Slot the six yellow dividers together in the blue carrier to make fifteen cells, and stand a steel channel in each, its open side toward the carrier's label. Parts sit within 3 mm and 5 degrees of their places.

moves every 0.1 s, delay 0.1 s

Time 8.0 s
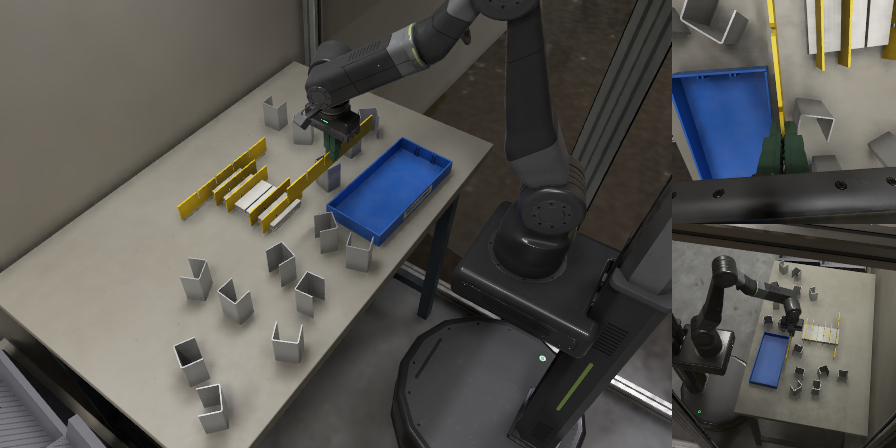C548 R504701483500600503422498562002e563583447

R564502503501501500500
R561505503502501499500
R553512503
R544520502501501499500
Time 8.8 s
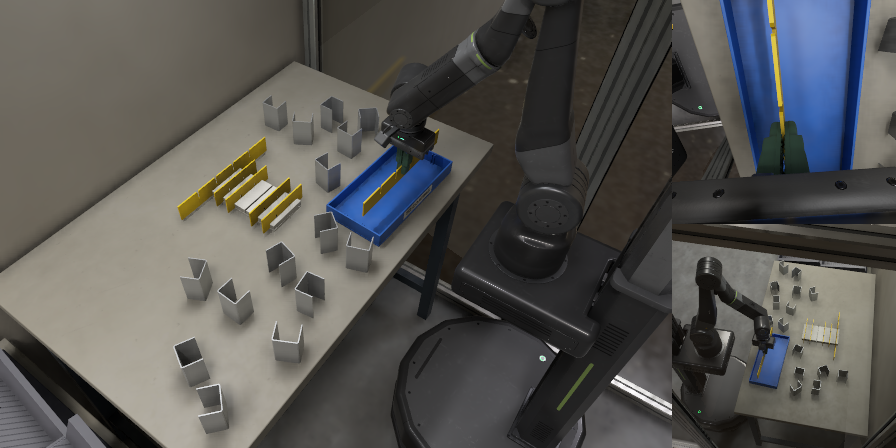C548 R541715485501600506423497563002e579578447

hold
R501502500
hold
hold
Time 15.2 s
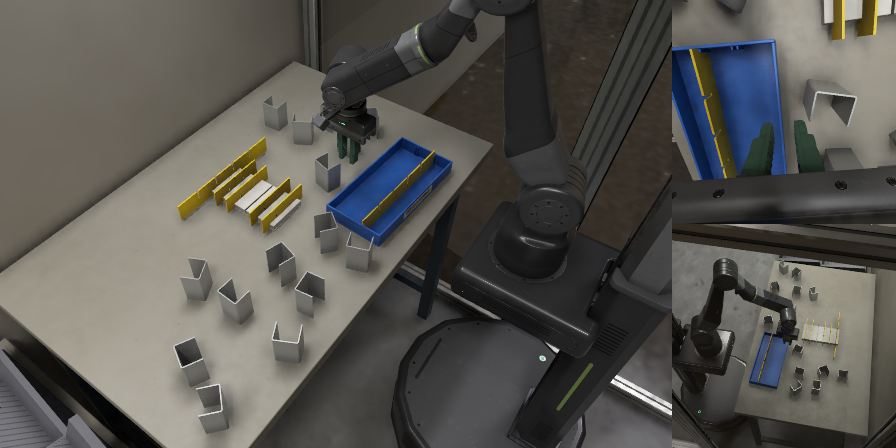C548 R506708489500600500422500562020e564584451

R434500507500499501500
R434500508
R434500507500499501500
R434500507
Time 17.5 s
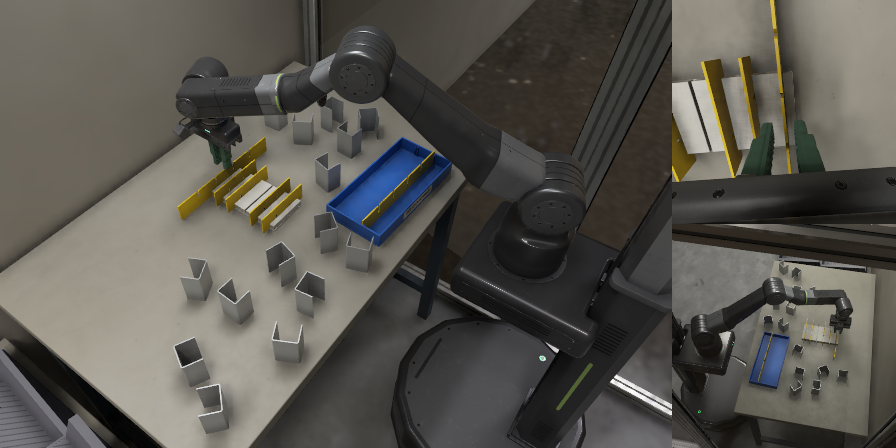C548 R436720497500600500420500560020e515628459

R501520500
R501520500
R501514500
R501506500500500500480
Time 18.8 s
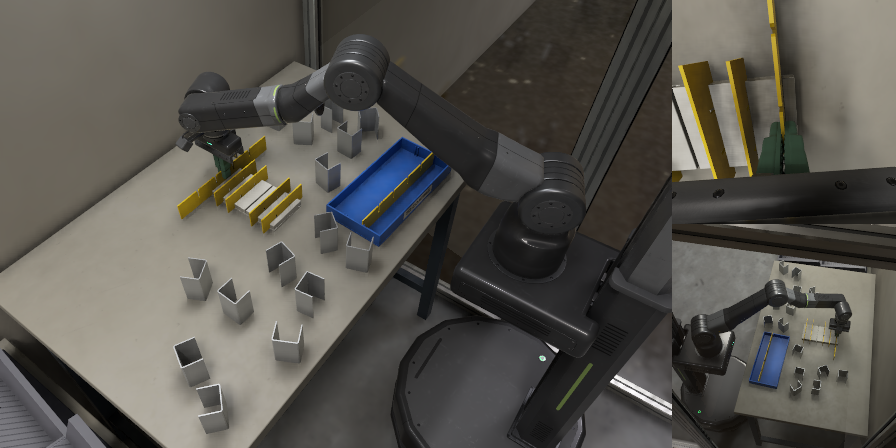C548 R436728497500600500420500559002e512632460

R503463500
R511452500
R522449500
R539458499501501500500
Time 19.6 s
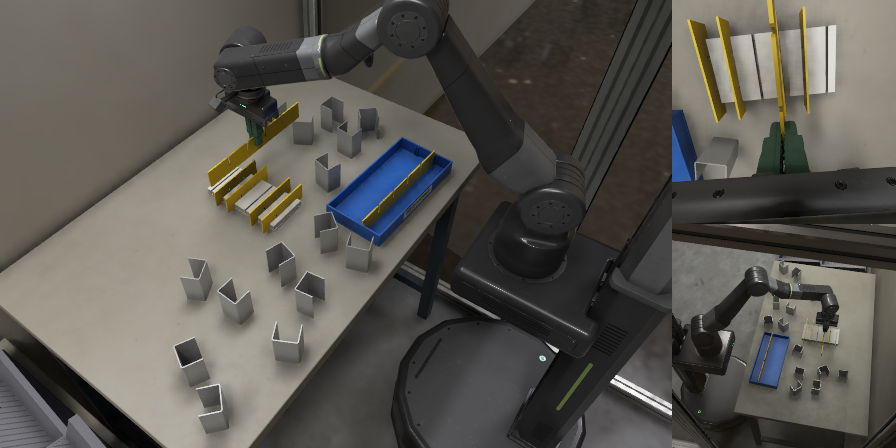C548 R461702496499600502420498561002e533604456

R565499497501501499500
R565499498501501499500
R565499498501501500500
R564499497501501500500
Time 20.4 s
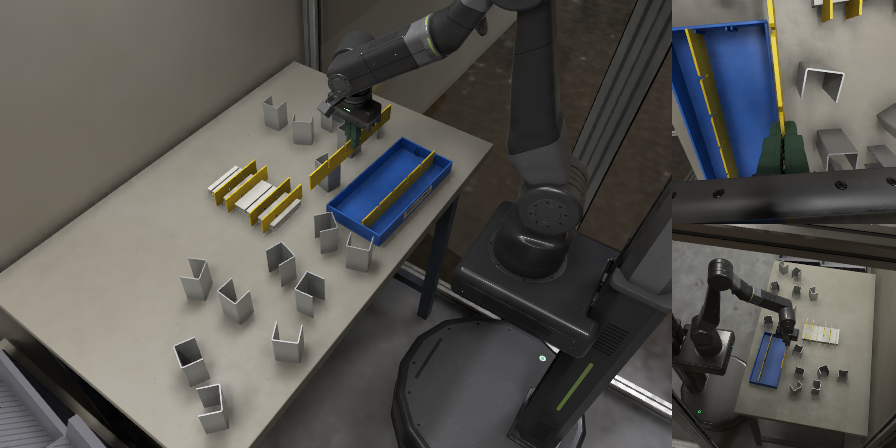C548 R516702493500600504422497563002e569582450

R543520498501501500500
R528528499
R515531499
R505526500
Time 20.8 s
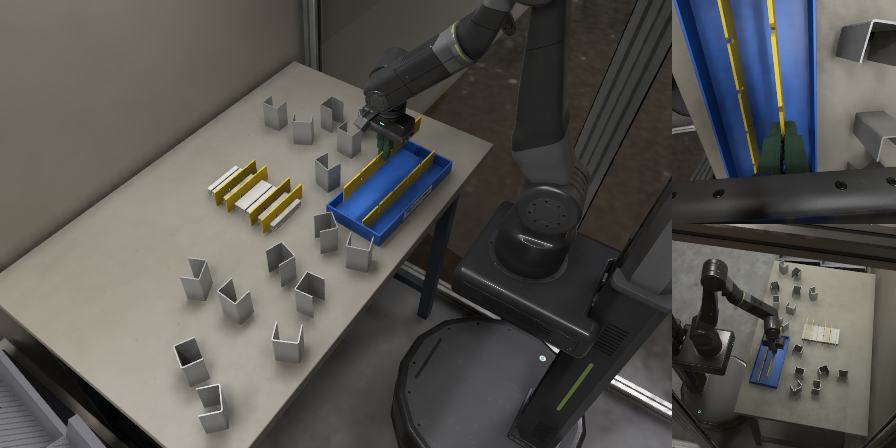C548 R531712492500600505423496564002e574580450

R502517500
R501507500
hold
hold
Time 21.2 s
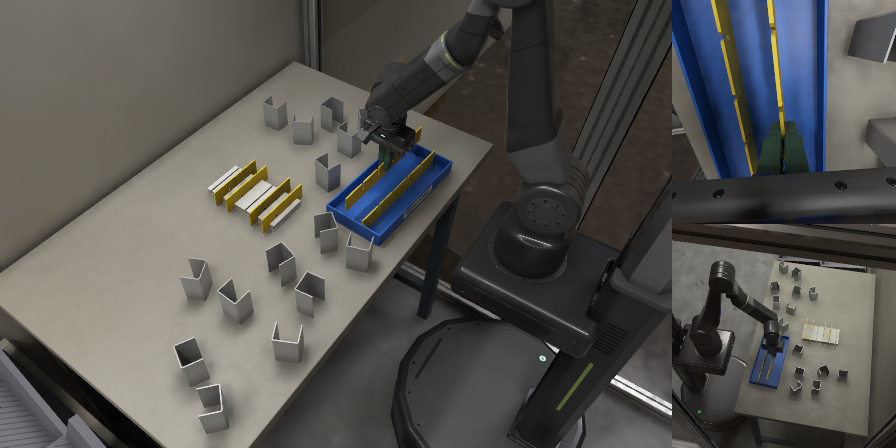C548 R532718492500600505423496564002e568582453

R501500499
hold
hold
R500499500
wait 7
R500500499
hold
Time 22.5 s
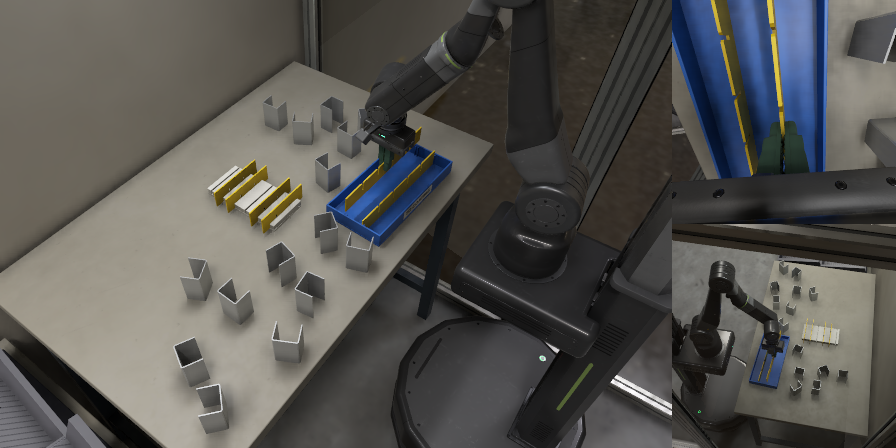C548 R532718492500600505423496564002e568582453

hold
hold
R500503500
R500506500
R500506500
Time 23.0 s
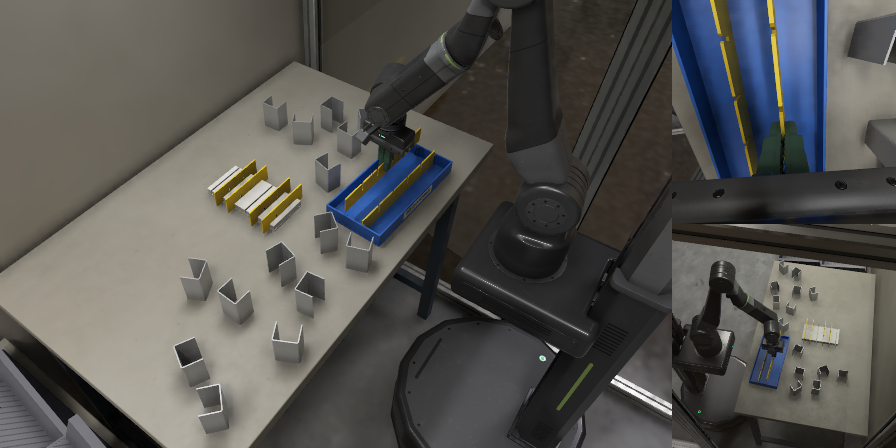C548 R532719492500600505423496564002e567583454

R501504500
hold
R502501499501499499500
R503501499
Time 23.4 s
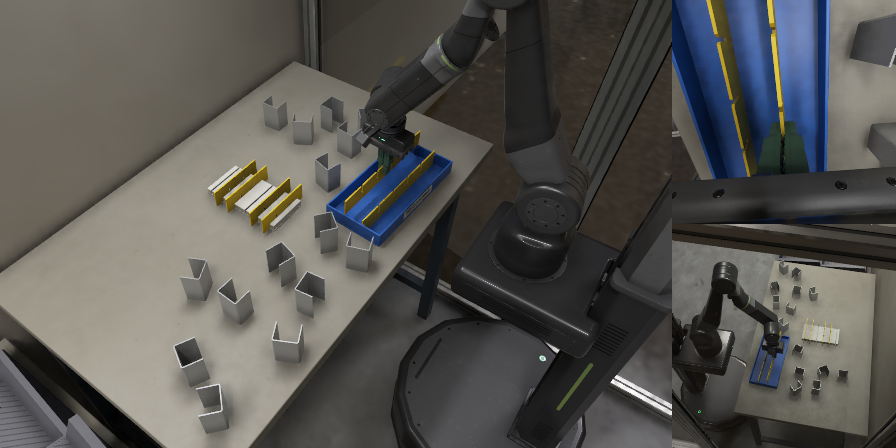C548 R532721492499600505423496564002e566583455

R503501499501499499500
R500501499
R498501500499499500500
R498503500499500501500
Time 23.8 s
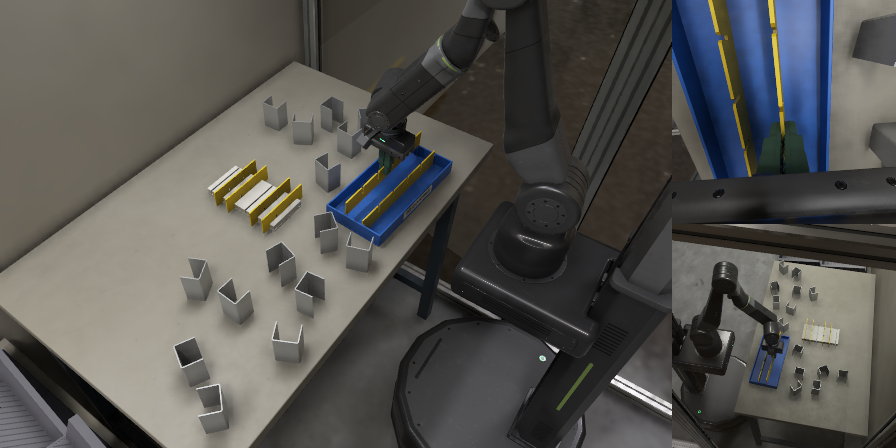C548 R532721492500600505423496563002e566584454

R499503500499500501500
R500503499499500501500
R500502499499500501500
R501501498
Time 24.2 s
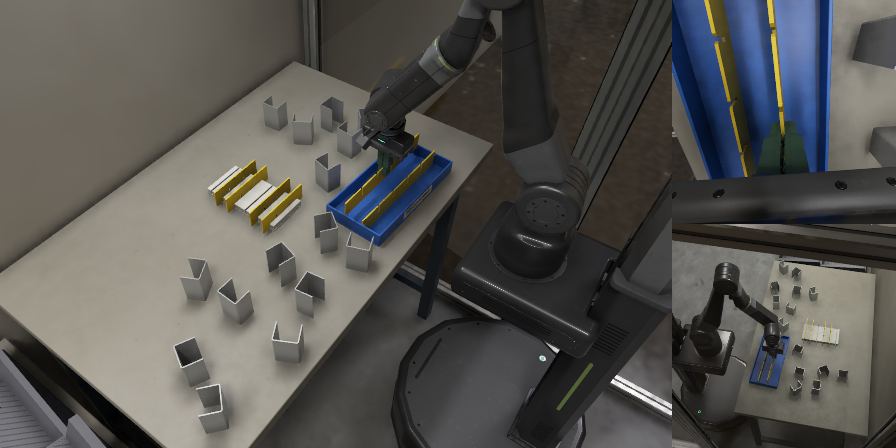C548 R531722492499600504422496563002e564584456

R502501498498501501500
R502501498498502501500
R502501498
R501501499498500501500
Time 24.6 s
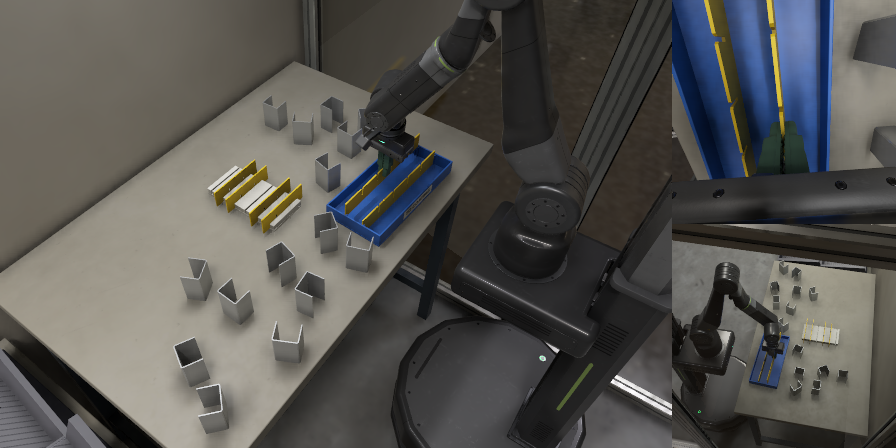C548 R532723492499600504423496564002e564584456

R500500500498499499500
R500502500497500498500
R500504500
R500504500499500500500
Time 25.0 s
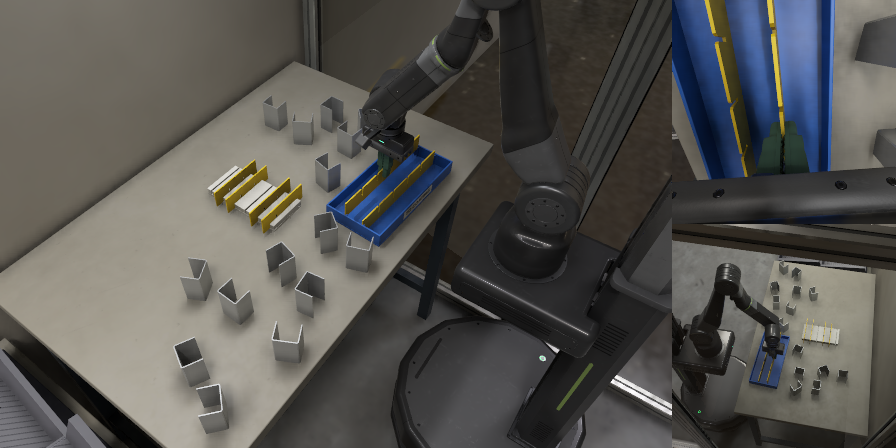C548 R532724492500600501423499563002e563585457

hold
hold
hold
R501504500
R501508500
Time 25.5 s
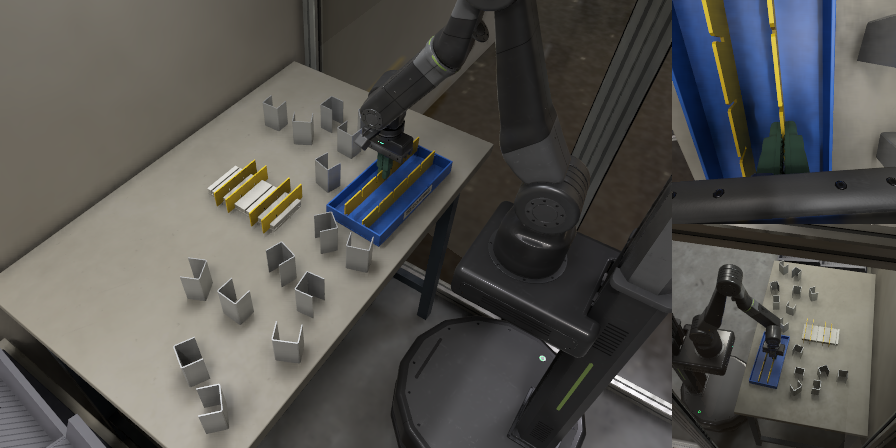C548 R532725492500600500423500563002e562586458

R501510500
R500509500
R501506499
R501504499500500500518
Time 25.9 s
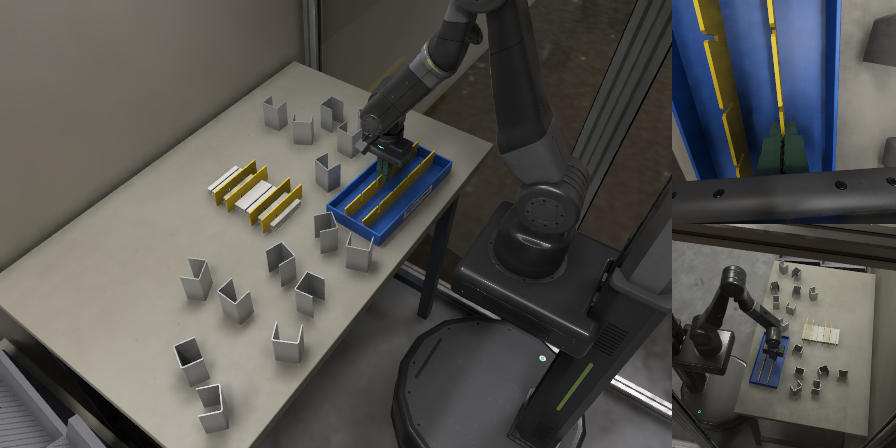C548 R532729492500600500423500563002e559588460

hold
hold
hold
R500498500
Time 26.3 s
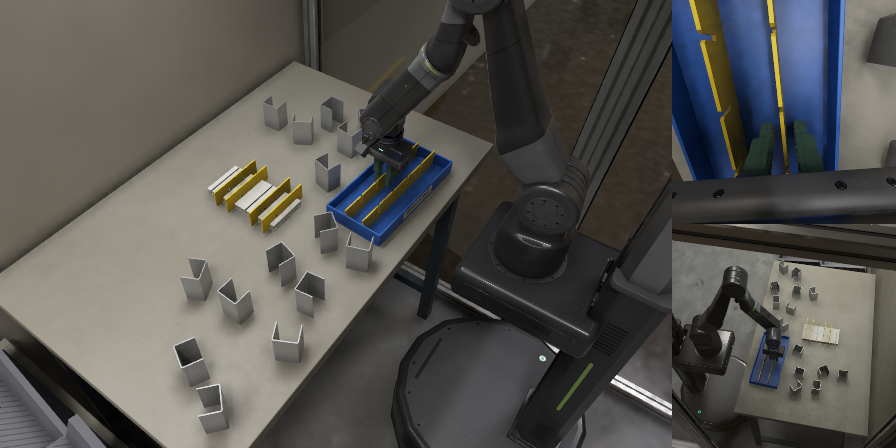C548 R532730492500600500423500563020e558588460

R500493500
R500486500
R499473499
R495463497
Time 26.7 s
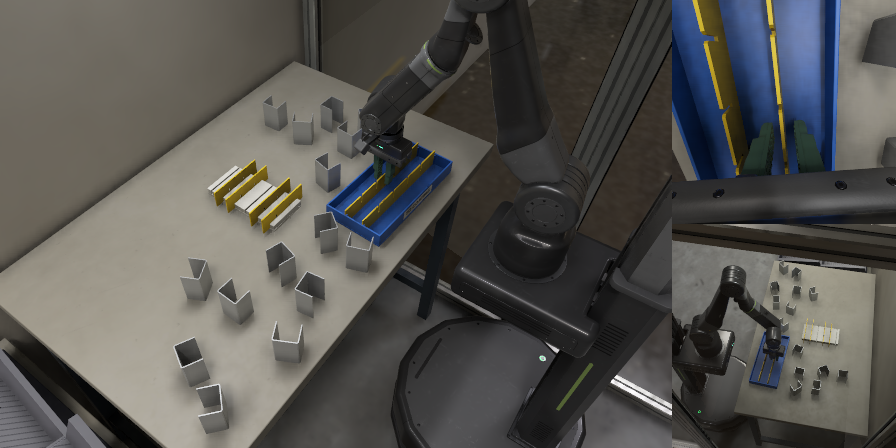C548 R531727492500600500423500563020e560587459

R480459491
R462463486500499500500
R448475481
R441488478500498499500
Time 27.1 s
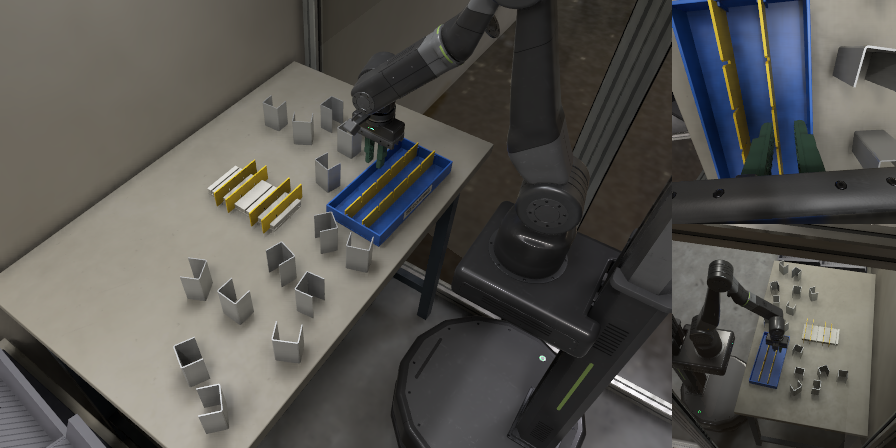C548 R523711489499600500422499563020e569582451

R438497477
R438500478500498500500
R439502478
R442505478499499501500
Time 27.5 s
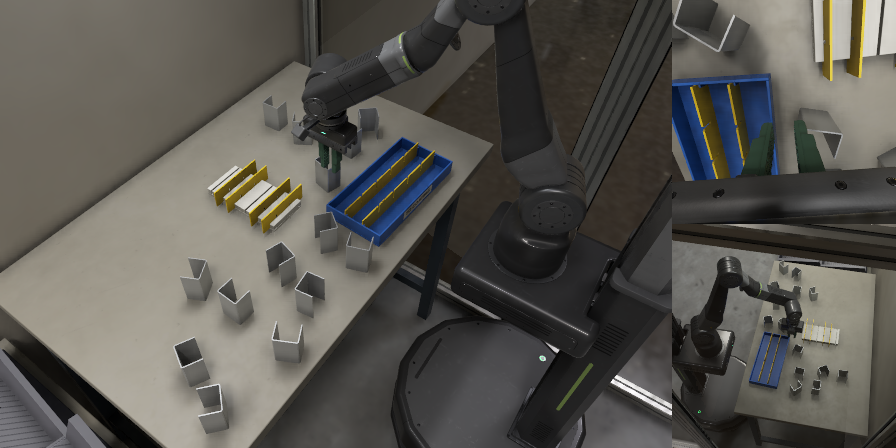C548 R497708480501600501421500561020e556587448

R451511482499499501500
R463516487500499501500
R479517493
R493514497
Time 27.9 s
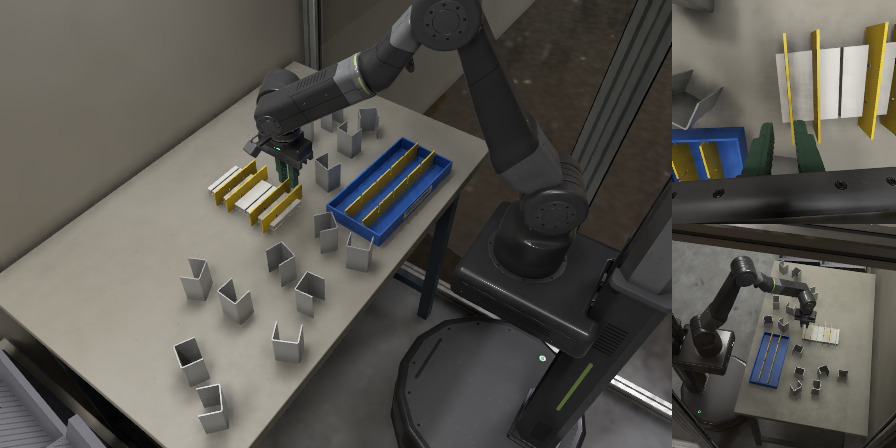C548 R475712473501600500420500560020e542595445

R501507500
R502502500
hold
hold
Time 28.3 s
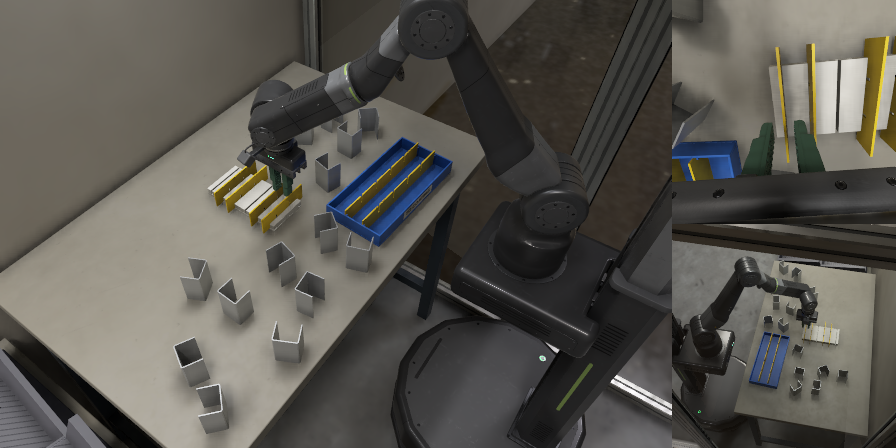C548 R473716472500600500420500560020e539598445

R501513500
R501526499
R500529499
R500523500
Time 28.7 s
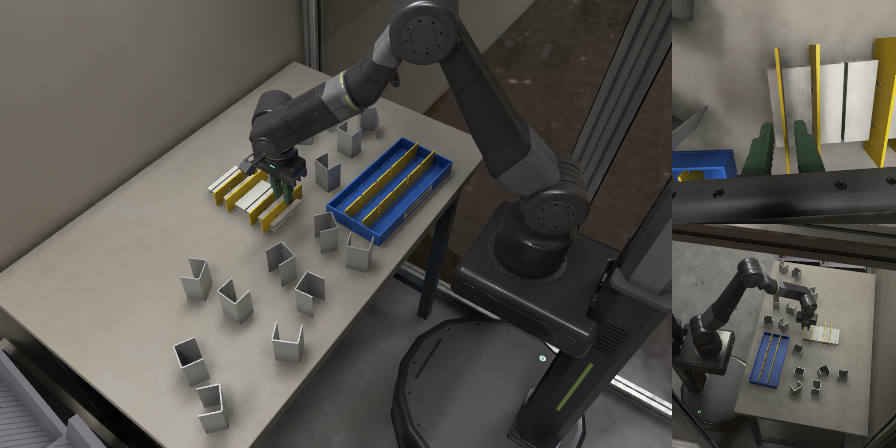C548 R473724471500600500420500560020e536600446

R502514500
R502506500500500500480
hold
R501500500
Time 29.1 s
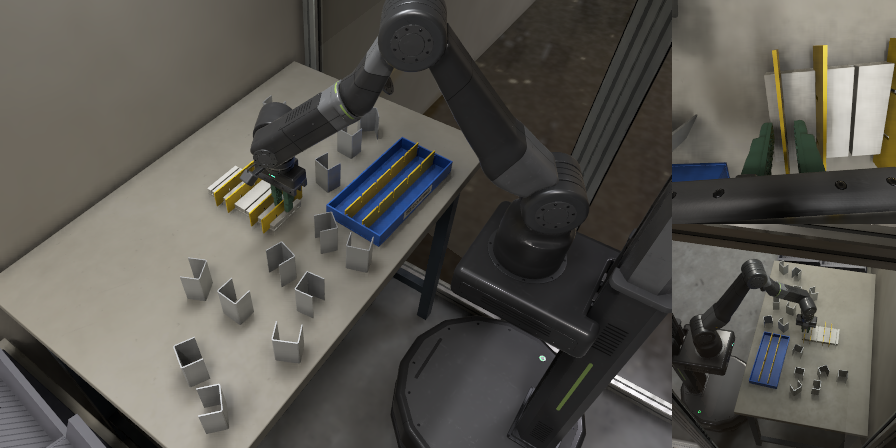C548 R473729471500600500420500560019e532603446

hold
R501498500
R501494500
R501487500
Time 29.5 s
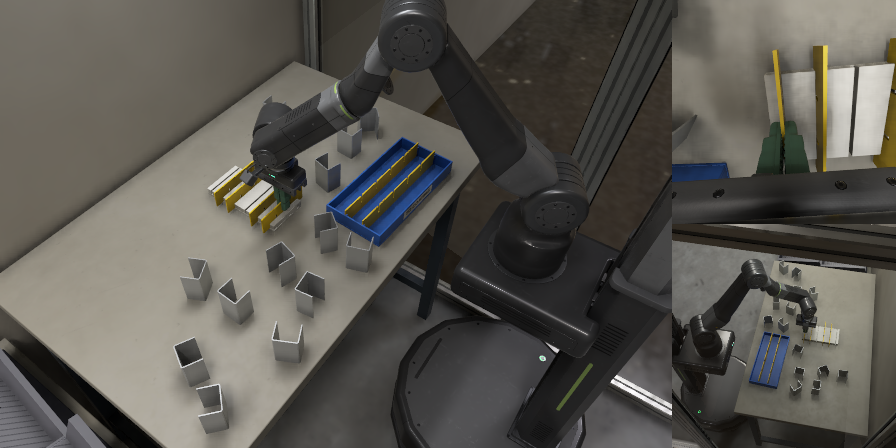C548 R473729471500600500420500560002e532604446

R502474500
R503462501
R510452505500505501500
R521450509500512500500
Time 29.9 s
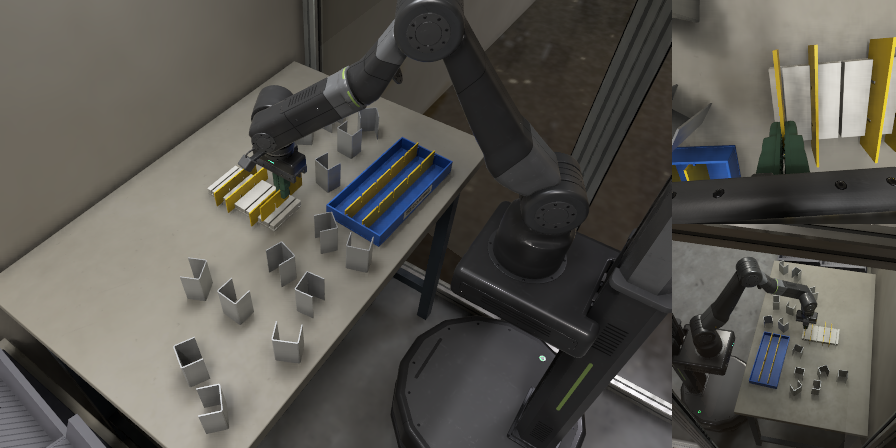C548 R473717471500600500420500560002e537599445

R537460516500521499500
R550475522500529499500
R557488525500534499500
R560495525501535499500
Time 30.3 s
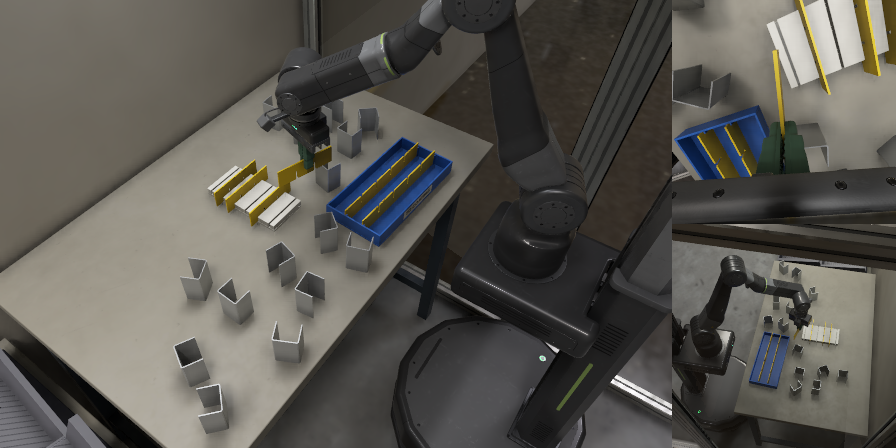C548 R490702479500600500446500584002e554588446

R561499526501535498500
R561499526500535498500
R560500526500535498500
R560500525500535498500
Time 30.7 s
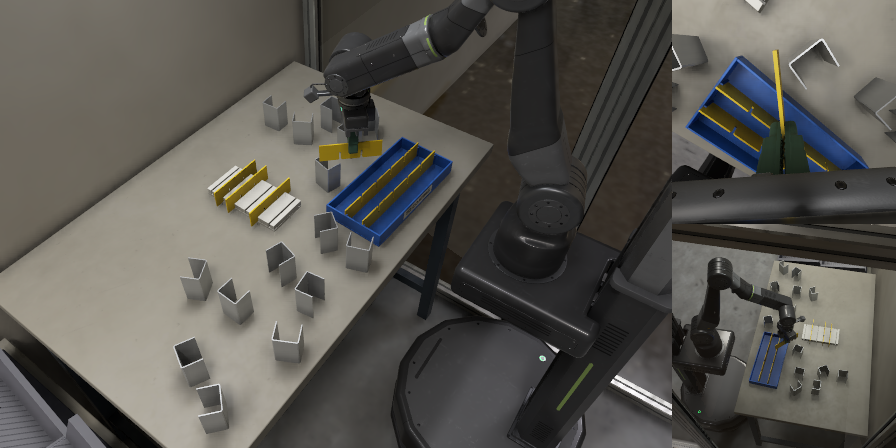C548 R515701490502600500495501600002e569581449

R559501525500535498500
R557503524500533498500
R552510522500530498500
R545517519501526499500
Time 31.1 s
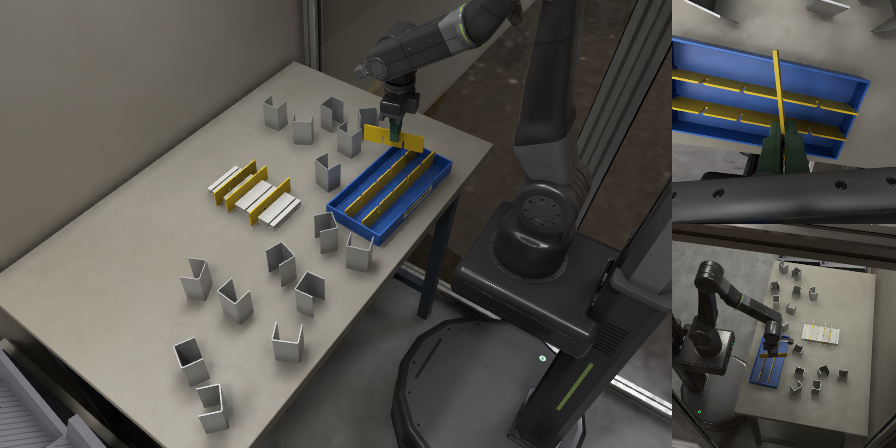C548 R540702500503600498543501590002e580578451

R531525513501518499500
R517529507500510499500
R506526503500505499500
R502517500
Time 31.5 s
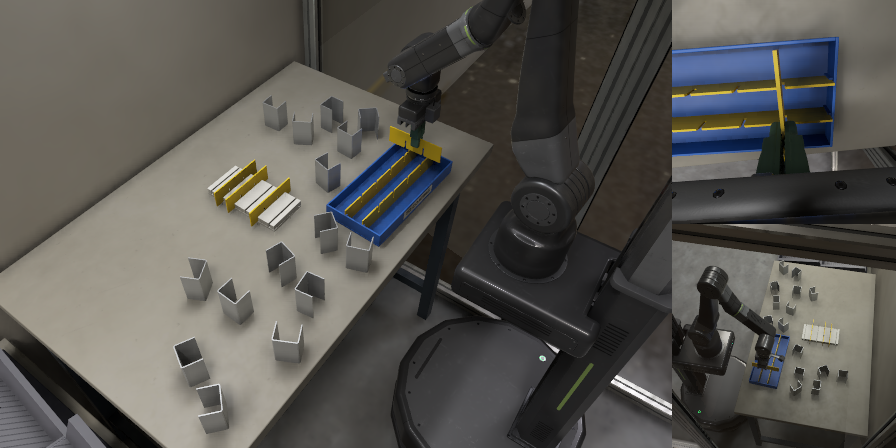C548 R551713505504600497563500578002e579580458

R501508499
hold
hold
hold
R499504500
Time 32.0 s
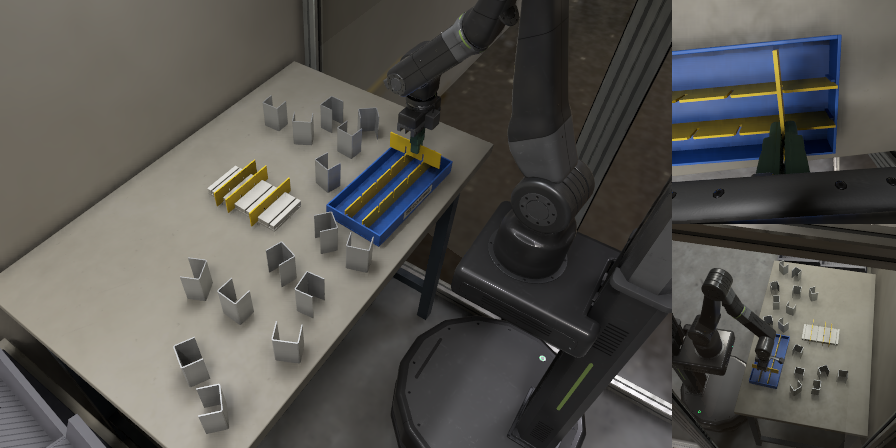C548 R552716505504600497564500577002e576582461

R499509500
R500511500
R500509500
R500506500
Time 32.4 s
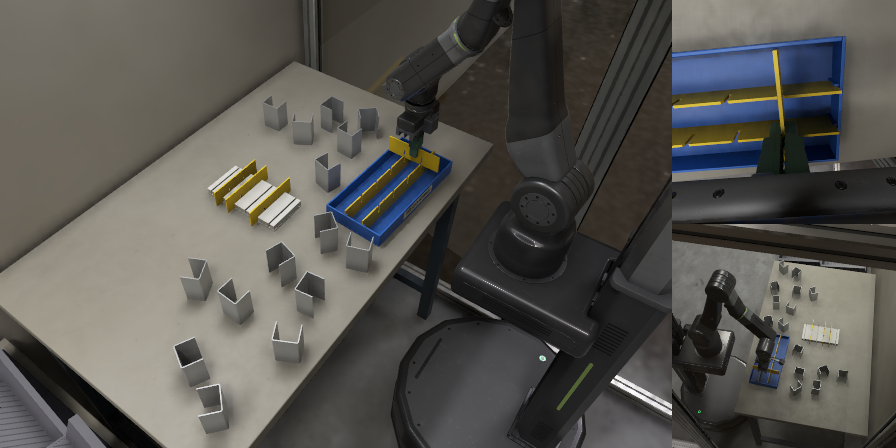C548 R551720505504600497564500577002e573583463

R500504500
R500503499501500501500
R500504499502500502500
R501504499502500503500
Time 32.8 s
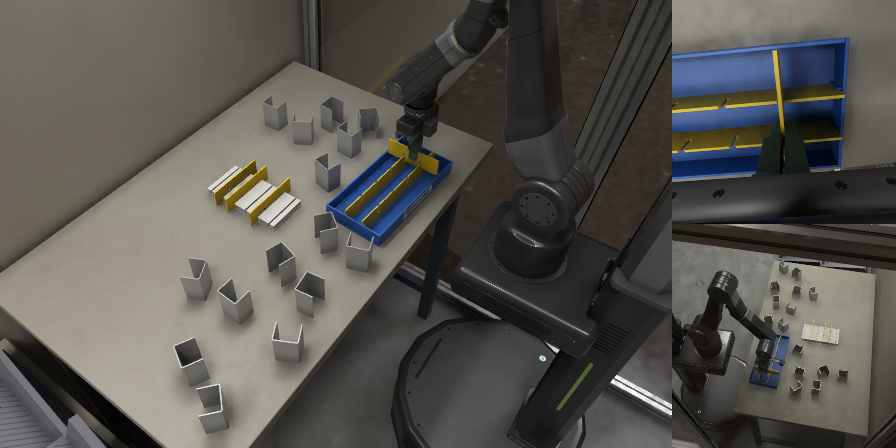C548 R551722505503600498564500577002e572584465

R501505499502500502500
R501505499
R501507499
R501508499
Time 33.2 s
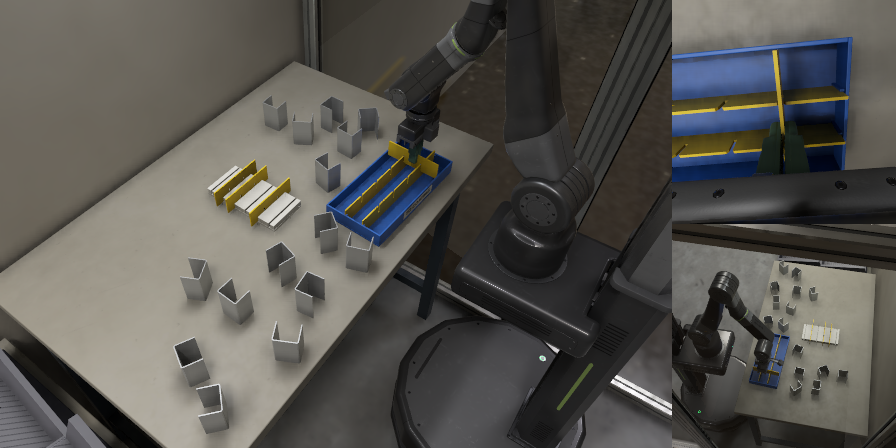C548 R551724505501600500564499577002e571584465

R501509500
R501508500
R500507500
R500505499
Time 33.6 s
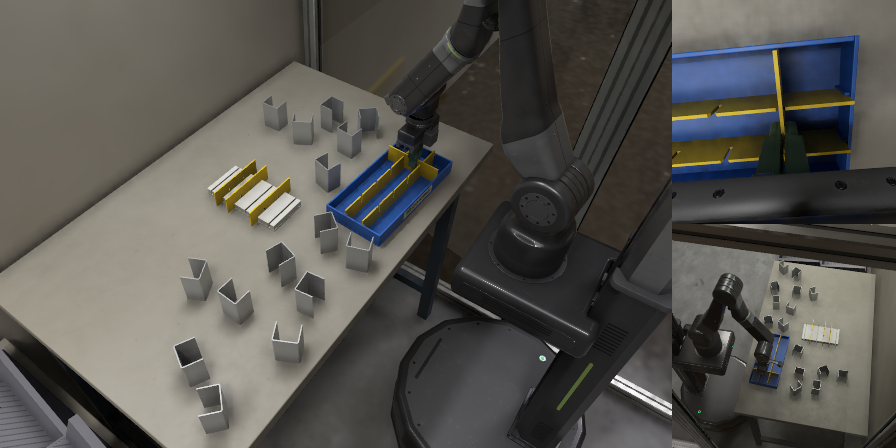C548 R551728505501600500564499577002e568586468

R500503499500500501518
hold
hold
hold
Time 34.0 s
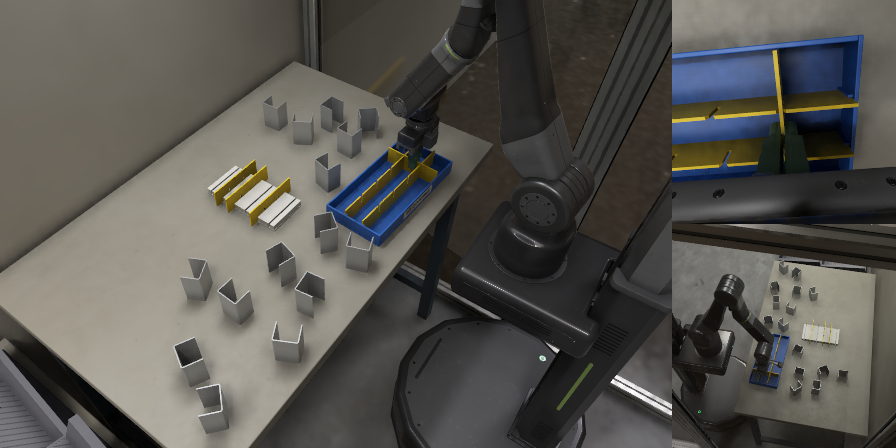C548 R551729505500600500564500577002e567587469

hold
hold
hold
R501494499
R501486499
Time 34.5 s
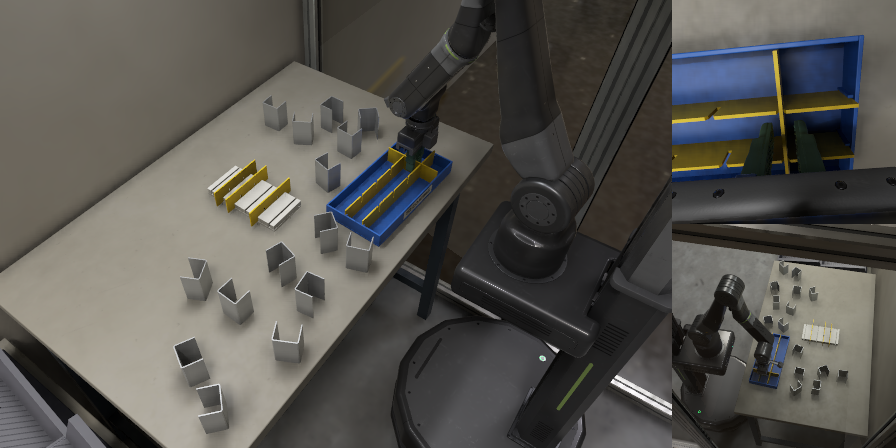C548 R551729505500600500564500577020e567587469

R499473499500499500500
R494463498500496500500
R479459492500488500500
R462463486500479500500
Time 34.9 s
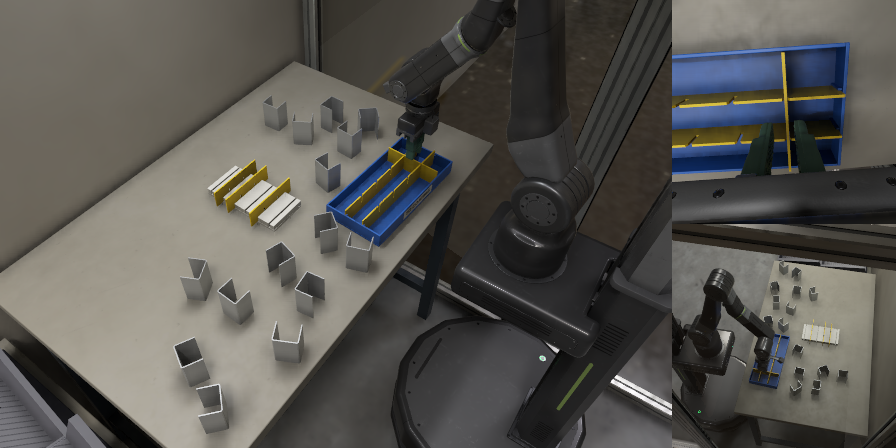C548 R549717504500600500560500580020e574582462

R448476482500472500500
R441488480500468500500
R438496479500466500500
R438500479500466500500
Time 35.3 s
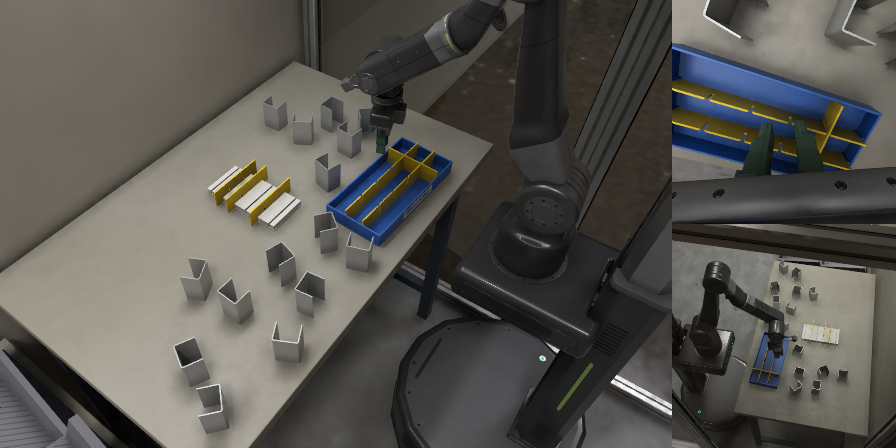C548 R526708497500600501522499598020e573581453

R438501479499466500500
R438500479499465501500
R438500479499465501500
R438501479500466501500
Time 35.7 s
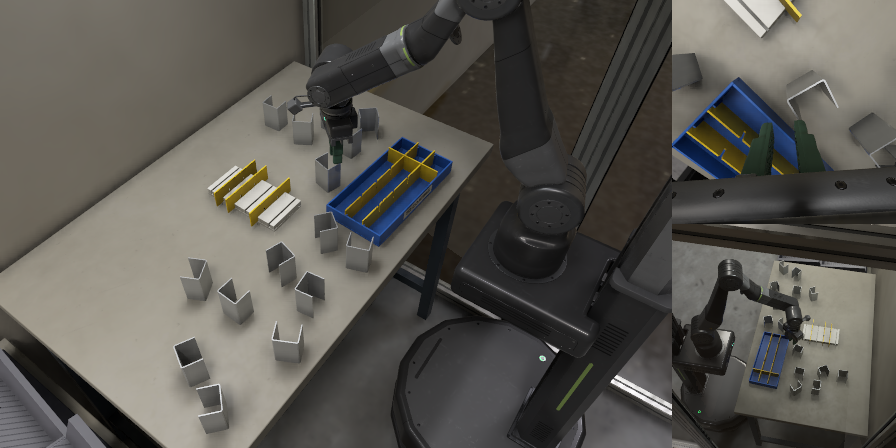C548 R500708488501600500471500596020e559586452

R438503479500466501500
R441505480499467501500
R451511484499473500500
R464516488500480501500
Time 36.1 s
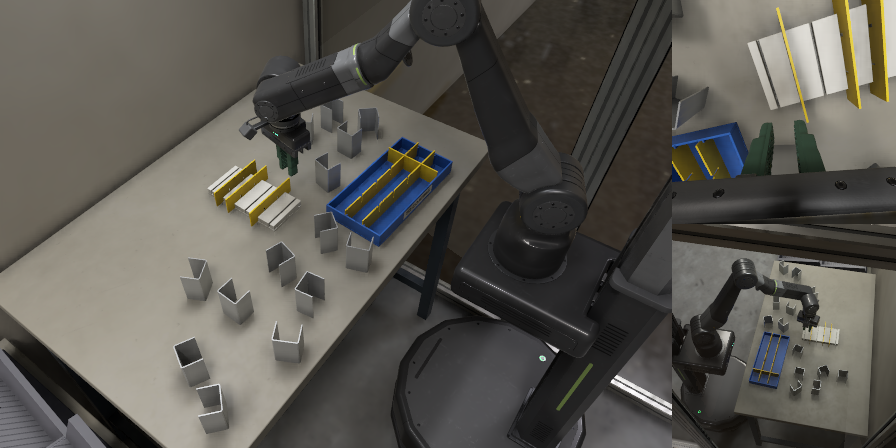C548 R473709480500600500429500571020e543595449

R480517493500488501500
R493514497
R500507500
hold
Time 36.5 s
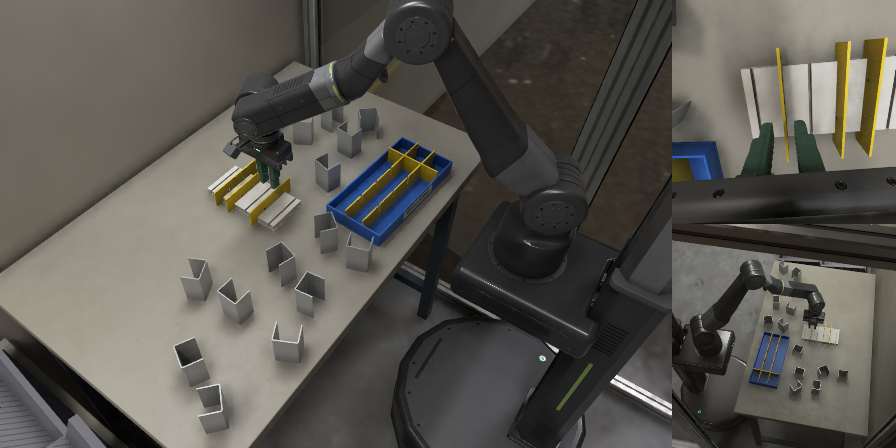C548 R466716477501600500420500559020e534602448

hold
hold
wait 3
R502499501
hold
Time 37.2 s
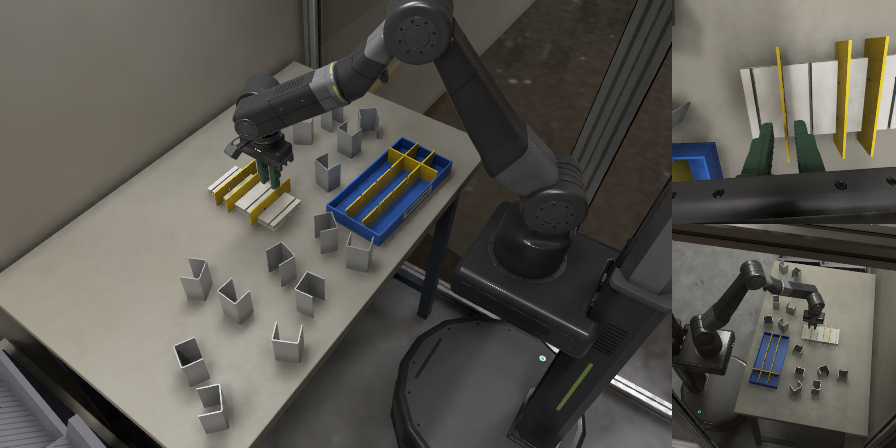C548 R466716477500600500420500560020e534602448

hold
hold
R500513499
R500526499
R500530499
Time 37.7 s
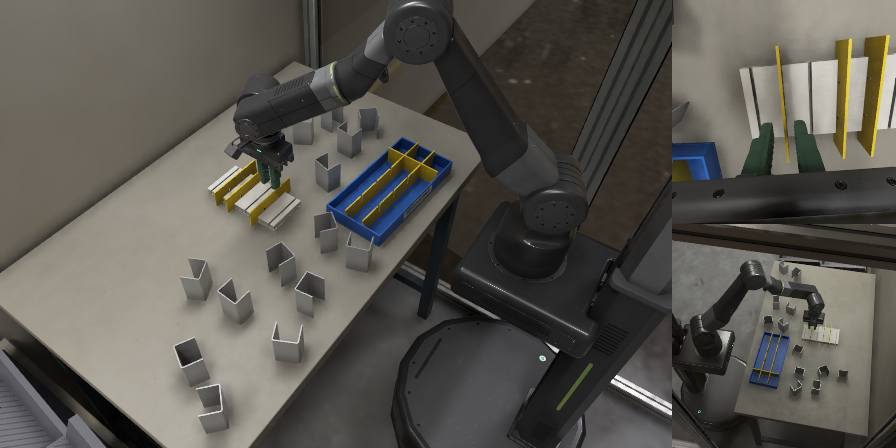C548 R466718477500600500420500560020e533603448

R501524500
R502514500
R502505500500500501480
R501501500
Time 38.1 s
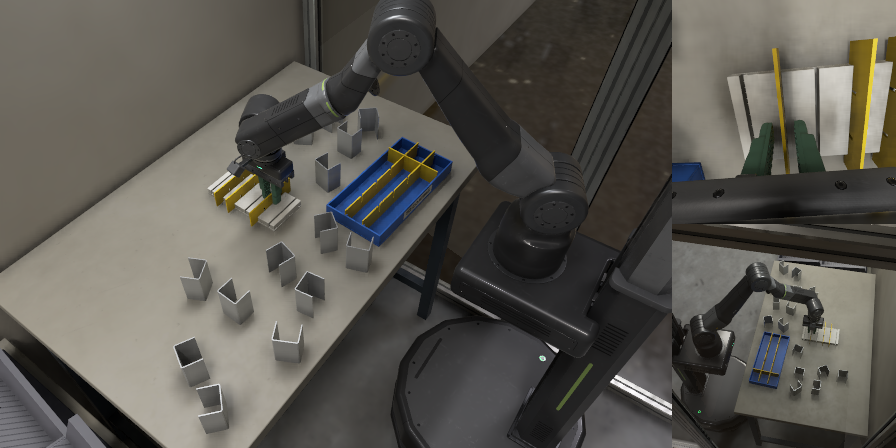C548 R466729477500600500420500560020e528607449

hold
hold
hold
hold
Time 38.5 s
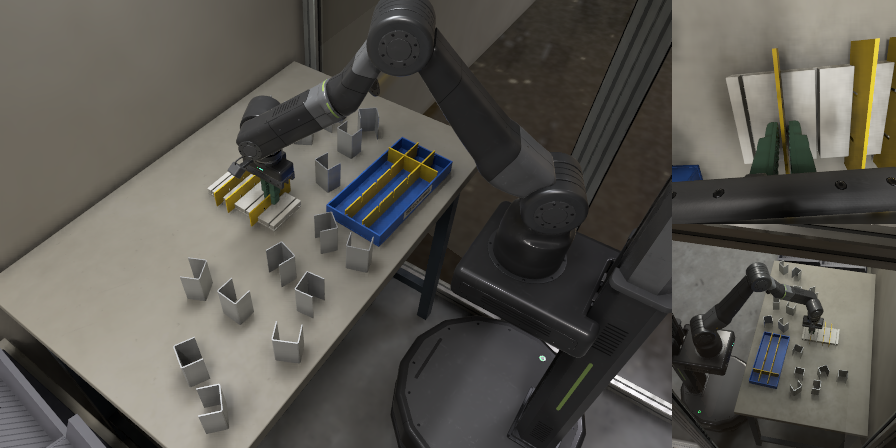C548 R465729477500600500420500560003e528607449

R501498500
R501493500
R501485500
R501471500
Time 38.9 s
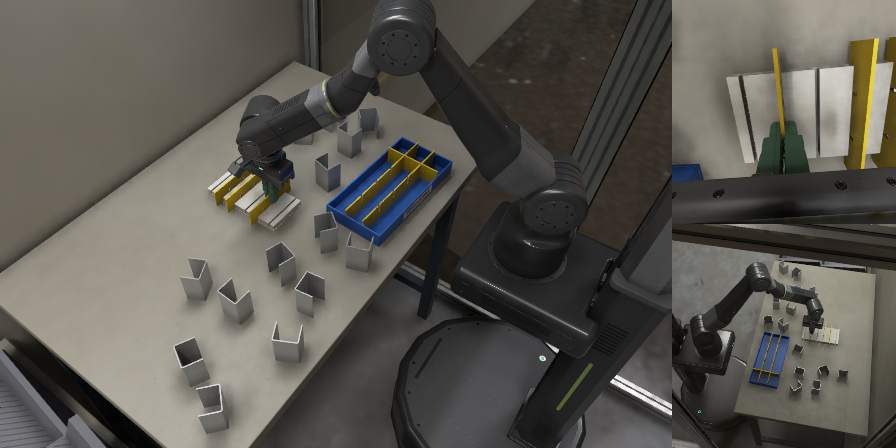C548 R465728477500600500420500560002e529607449

R504459501500501500500
R515451503500507499500
R528450506500516499500
R545461510501527499500
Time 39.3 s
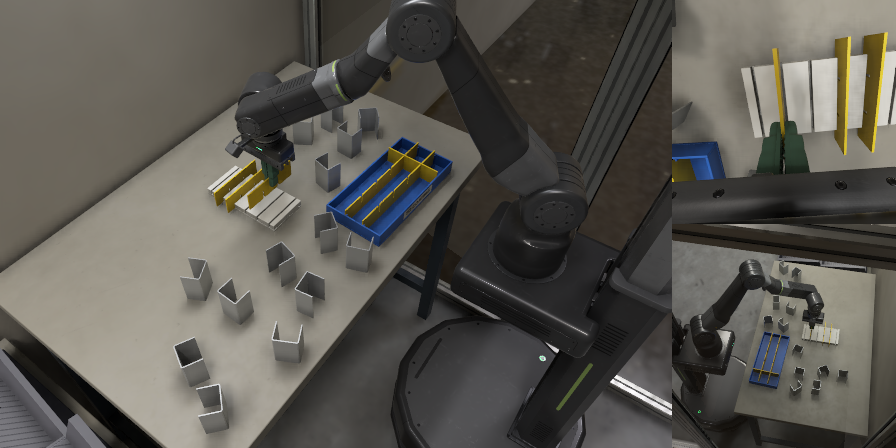C548 R468713477500600500422500563002e537599448

R558477514501535499500
R565490515500539499500
R567497515500540498500
R568500515500540498500
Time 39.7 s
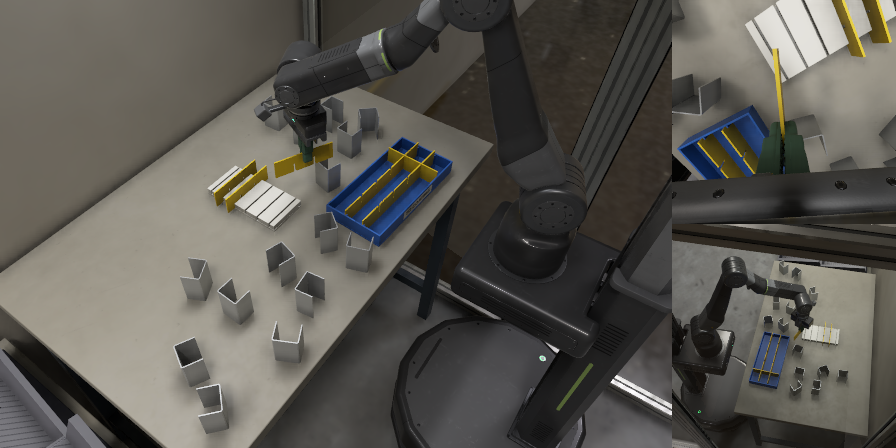C548 R490701482500600501460500592002e556587448

R567500515500540498500
R566500514500540498500
R565503514500539498500
R560508513500536498500
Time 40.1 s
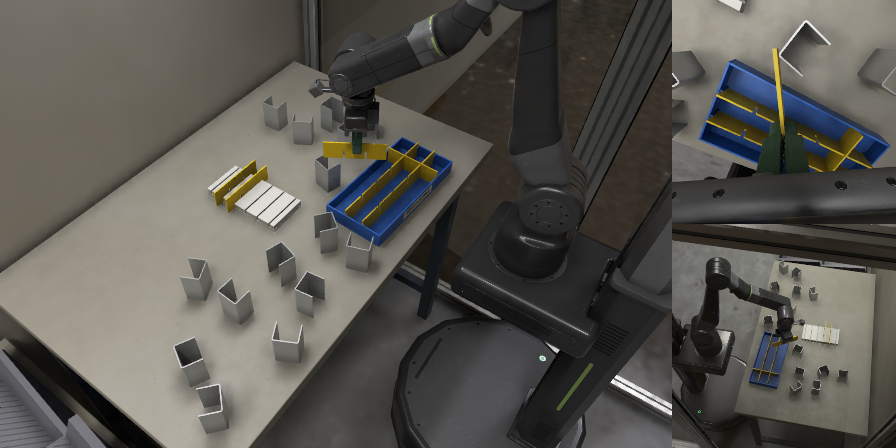C548 R518701488503600499518500598002e572580449

R552515511500531498500
R536524508500522499500
R521531505500513499500
R509527502500506499500
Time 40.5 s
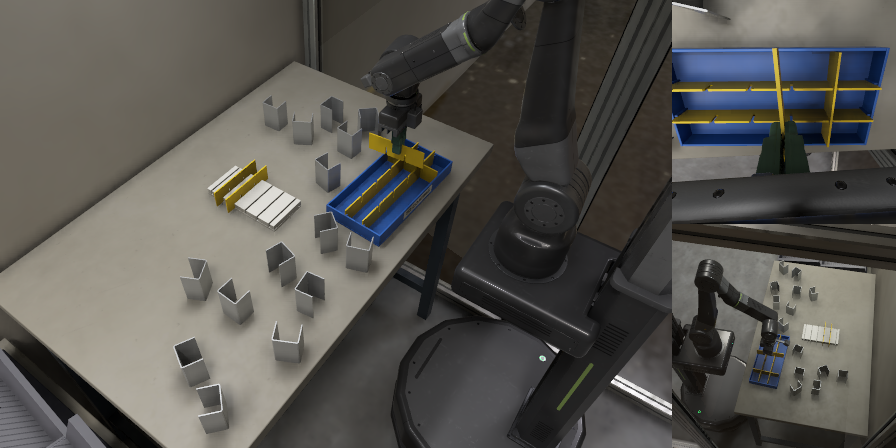C548 R540707493503600497559500581002e579579451

R503518500
R501508499
hold
hold
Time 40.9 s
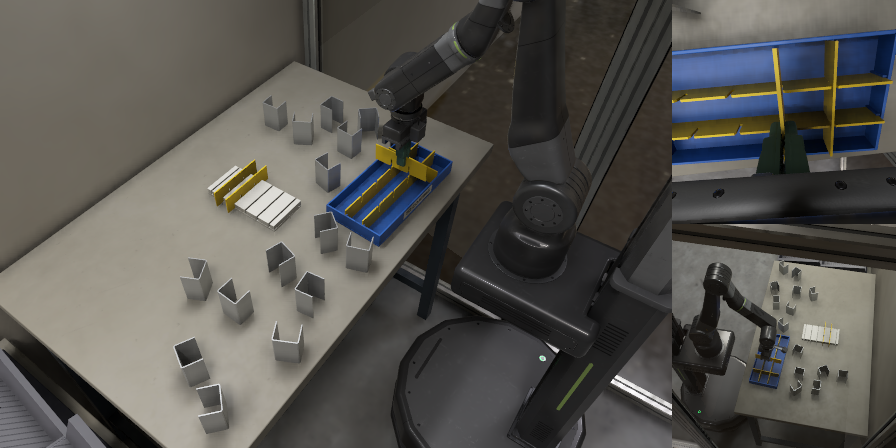C548 R542716493504600497564500577002e573581455

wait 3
R500500500
hold
R500500499
hold
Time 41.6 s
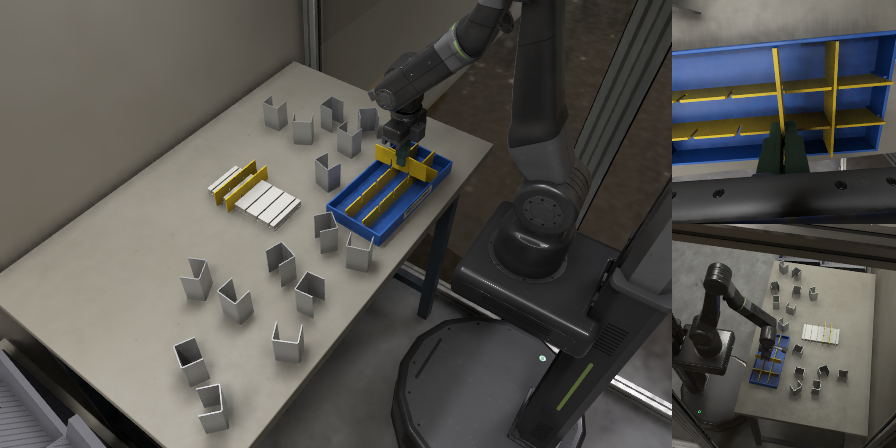C548 R542716493504600497563500577002e573581455

hold
R501504500
R501509500
R501511500
